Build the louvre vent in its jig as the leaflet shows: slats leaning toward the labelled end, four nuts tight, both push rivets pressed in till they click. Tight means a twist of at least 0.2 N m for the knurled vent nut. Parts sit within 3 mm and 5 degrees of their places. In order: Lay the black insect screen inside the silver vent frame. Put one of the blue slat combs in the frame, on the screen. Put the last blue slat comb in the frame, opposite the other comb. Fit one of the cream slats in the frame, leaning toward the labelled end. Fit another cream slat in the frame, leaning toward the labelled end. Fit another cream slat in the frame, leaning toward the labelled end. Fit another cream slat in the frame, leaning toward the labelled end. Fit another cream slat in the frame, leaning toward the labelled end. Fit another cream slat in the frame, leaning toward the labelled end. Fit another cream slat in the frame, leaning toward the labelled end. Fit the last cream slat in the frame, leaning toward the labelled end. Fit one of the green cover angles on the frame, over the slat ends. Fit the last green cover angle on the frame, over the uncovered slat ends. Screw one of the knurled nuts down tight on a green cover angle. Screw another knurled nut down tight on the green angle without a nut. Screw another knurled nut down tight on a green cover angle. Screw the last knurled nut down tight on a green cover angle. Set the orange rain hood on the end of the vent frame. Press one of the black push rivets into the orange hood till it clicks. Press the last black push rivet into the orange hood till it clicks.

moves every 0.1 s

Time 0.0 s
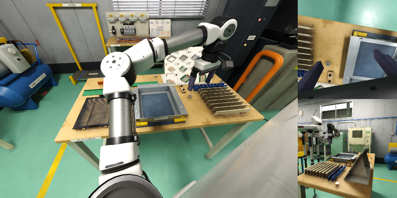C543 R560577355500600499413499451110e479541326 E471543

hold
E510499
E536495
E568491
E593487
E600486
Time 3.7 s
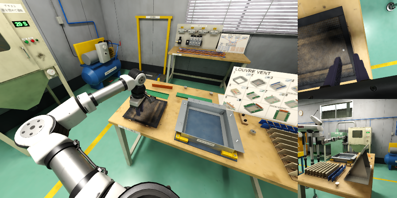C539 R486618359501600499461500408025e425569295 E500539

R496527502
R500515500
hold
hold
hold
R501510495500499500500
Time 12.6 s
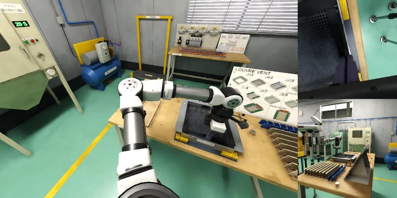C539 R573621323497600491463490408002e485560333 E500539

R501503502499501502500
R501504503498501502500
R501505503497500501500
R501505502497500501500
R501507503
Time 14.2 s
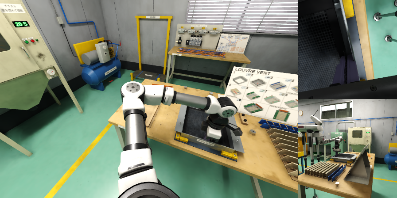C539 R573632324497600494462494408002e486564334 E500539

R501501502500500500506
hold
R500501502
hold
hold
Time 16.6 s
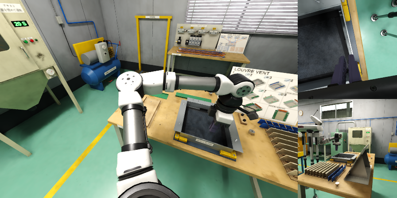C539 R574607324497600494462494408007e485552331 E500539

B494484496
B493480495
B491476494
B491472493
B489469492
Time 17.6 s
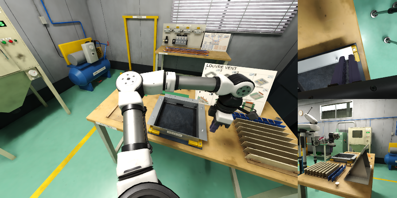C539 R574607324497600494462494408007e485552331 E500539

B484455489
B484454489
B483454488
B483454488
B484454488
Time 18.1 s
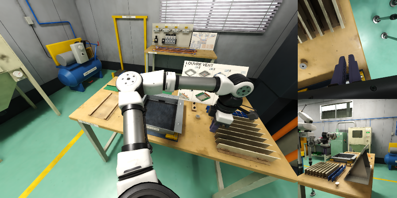C539 R574607324497600494462494408007e485552331 E500539

B484454488
B484455488
B485457489
B486459490
B486460490
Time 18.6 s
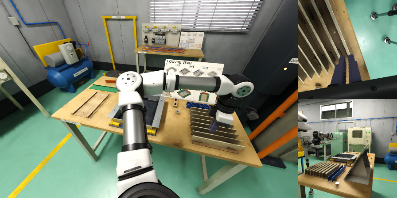C539 R573607324497600494462494408007e485552331 E500539

B486462490
B488465491
B489468492
B490472493
B491475494
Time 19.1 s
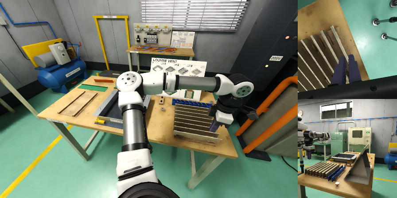C539 R573607324497600494462494408007e485552331 E500539

B493479495
B494482495
B495487496
B497491498
B499495499
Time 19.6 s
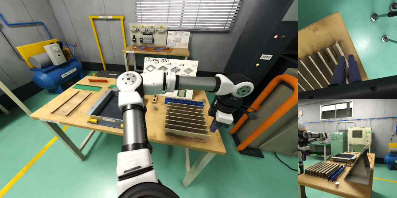C539 R573607325497600494462494408007e485553331 E500539

hold
hold
hold
R499500514500499500509
R498501529501498500500
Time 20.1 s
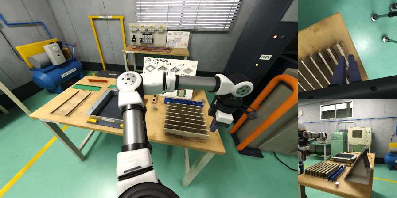C539 R573607326497600494462494408007e485553331 E500539

R496501545501497500500
R495501555502496499500
R494501563502496499500
R494502566502496499500
R495502567502496500500
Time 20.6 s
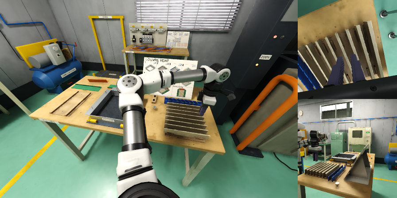C539 R571608355499600496469496405016e485556332 E500539

R495502567502496500500
R495501567502495499500
R494501567503495499500
R494501567503496499500
R495504564503496500500
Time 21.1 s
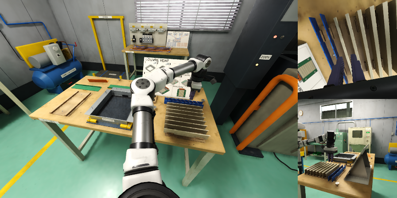C539 R567609389500600498476498403016e497560334 E500539

R496514551502497500500
R498524535502498500500
R499527519
R500523507
R501514501
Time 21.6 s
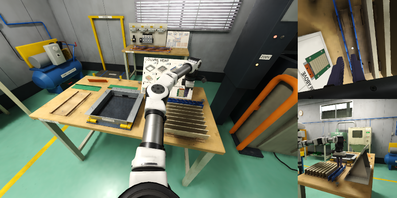C539 R566618405500600500480500402016e509567335 E500539

hold
hold
hold
R498510501
R496520502500499500500
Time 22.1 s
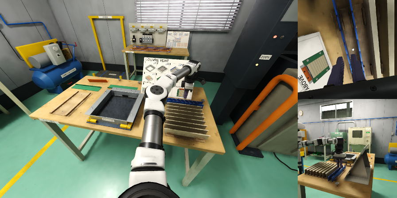C539 R566622405500600501479501402016e508568336 E500539

R496523503
R497519502
R499516501
R500514500
R500508500
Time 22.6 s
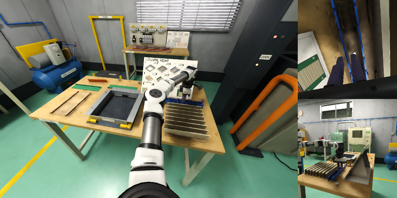C539 R565632406500600500480500402016e507573336 E500539

R500503500
hold
R500500500500500499484
R500500500
hold
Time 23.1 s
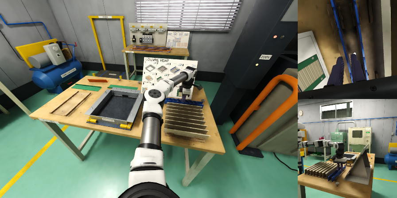C539 R564632406501600501480501402016e506573336 E500539

hold
hold
hold
hold
hold
R500486501501500500500
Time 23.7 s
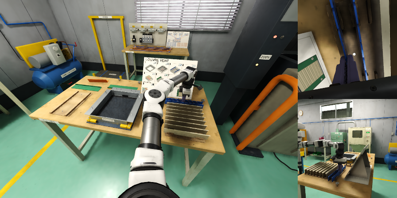C539 R564632405501600500480500402003e506573337 E500539

R500470500
R499450500501499500500
R494442499500498500500
R475450498500492500500
R452465498499485501500
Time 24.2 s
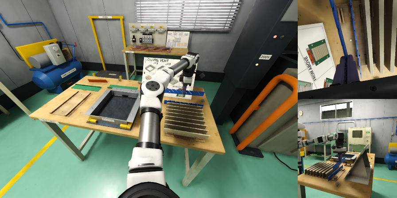C539 R558609405500600501488501401003e504563335 E500539

R435482497499480501500
R430494497499479501500
R428500496499478501500
R427501496499478500500
R427500497499478500500
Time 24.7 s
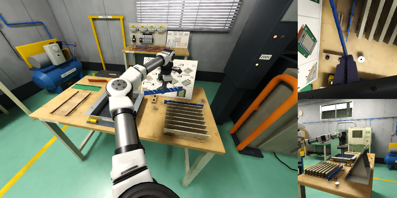C539 R522606403499600500526500403003e475558330 E500539

R428500497499478501500
R429500496499478501500
R428500496499477501500
R428500496499477501500
R428500497499478501500
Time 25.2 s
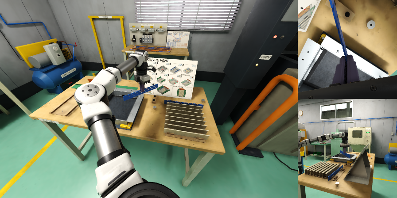C539 R485607401498600498562499422003e454557320 E500539

R429500497499478501500
R429499496499478501500
R429499496500478501500
R428500496500478501500
R428500496499478501500
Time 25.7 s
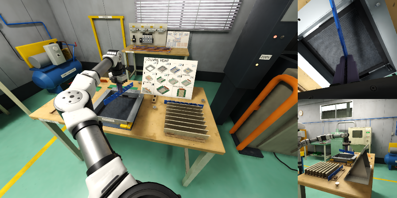C539 R448607399498600496588499452003e443558312 E500539

R430500496499478501500
R436501497500480501500
R445504497500483501500
R464511499500489501500
R482517500500495501500
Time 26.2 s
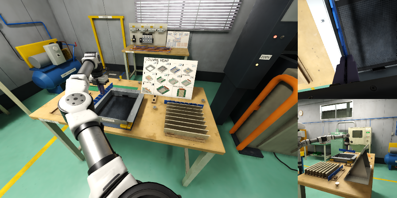C539 R421610397499600495598500480003e443562314 E500539

R495513501
hold
R501499500500500500500
hold
hold
R499506497
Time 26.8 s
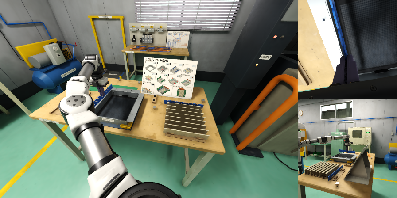C539 R420613397499600494598500480003e443563314 E500539

R497513494499501500500
R497516496
R500514500500500499500
R501511502
R500508503502500500500
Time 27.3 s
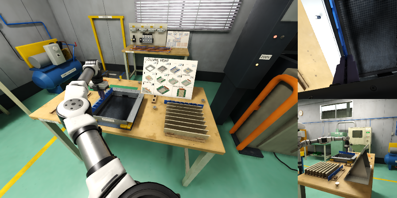C539 R419620396499600494598499480003e441567312 E500539

R500506502503500500500
R500505500504500499500
R500507500503500499500
R500509499502500499500
R500512499502500500500
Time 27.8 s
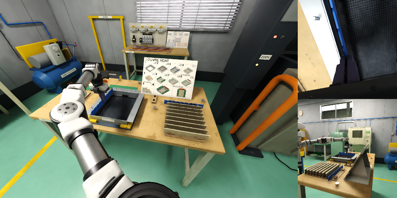C539 R419623397500600499598500480003e437568309 E500539

R500515500
R500516500
R500514500
R500508499
hold
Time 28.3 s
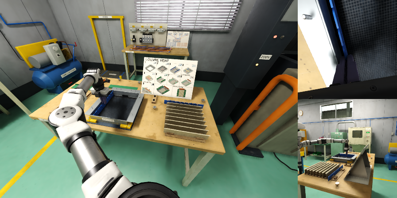C539 R419631396500600500598500480003e435571308 E500539

R500501500
hold
R500501500500500500510
R500501500500500500507
hold
hold
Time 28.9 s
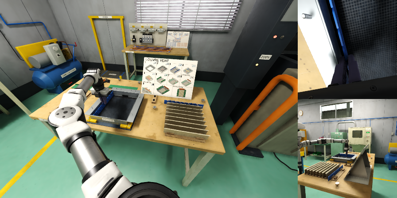C539 R419631396500600500598500480011e435571308 E500539

hold
hold
hold
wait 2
R500488500
R500475500
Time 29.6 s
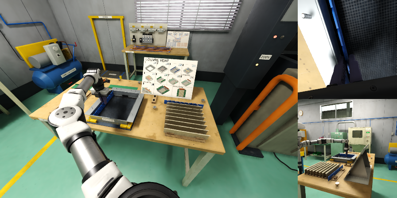C539 R419630396500600500598500480009e435571307 E500539

R500462500
R503458500500501500507
R521462500500506500500
R540471500500513500500
R556484499500518501500
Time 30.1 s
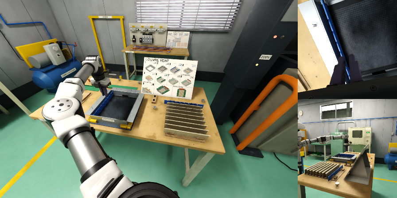C539 R427611396501600500596500471010e437561307 E500539

R563495499500520501500
R568500500500521500500
R568500500499521499500
R568500500499521500500
R568500500500521500500
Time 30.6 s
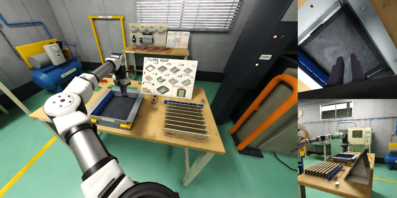C539 R458610396500600500581500441016e440558309 E500539

R568500500500522500500
R568500499500522499500
R568500499499521500500
R568501499499521500500
R568500500500521500500
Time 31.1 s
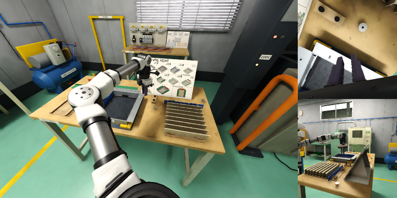C539 R496610396499600500549500413016e452558319 E500539

R567500500500521499500
R567500499500521500500
R568501499500521500500
R568500500500521500500
R568500500500521499500
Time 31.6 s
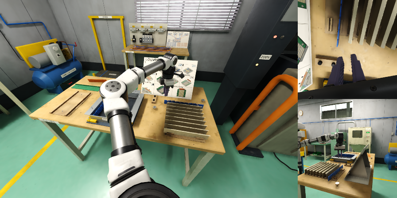C539 R531610396499600500513500401016e473559330 E500539

R567500499500521500500
R564503499500520500500
R552512499500516500500
R536523500501512500500
R518527501
